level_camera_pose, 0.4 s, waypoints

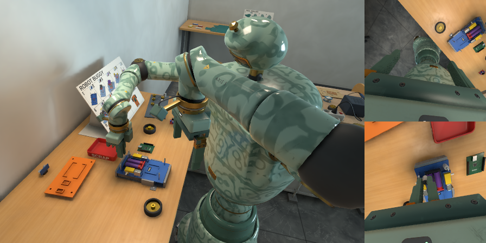R -181 614 635, 0 100 1, 25 -1 97, 11. L 42 378 423, 0 100 0, -37 0 93, 110. Base. Camera 728, 5 57 82, 100 -9 0
R455653409500600501525499597011 L511594356500600500463500593110 B500500500

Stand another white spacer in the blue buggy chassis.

R454655404500600500521500598000
